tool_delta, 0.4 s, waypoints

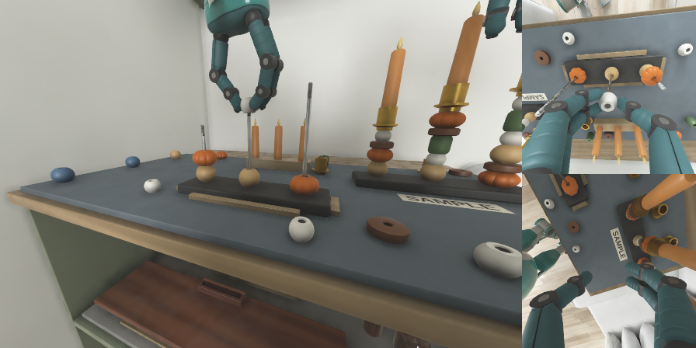R 276 -121 221, 1 100 1, 61 -1 79, 46, tips 0 -32 146, 12 31 147, -12 31 147. L -20 -37 286, 12 99 11, -88 5 47, 18, tips 0 19 145, 12 -17 146, -12 -16 146. Base. Head -4 16. Camera 132, 0 27 96, 100 0 0

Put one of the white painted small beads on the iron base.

R501500500500499500501t500499500i500500500m500500500 L510504569504489500485t500491497i500507498m500507498 B500500500
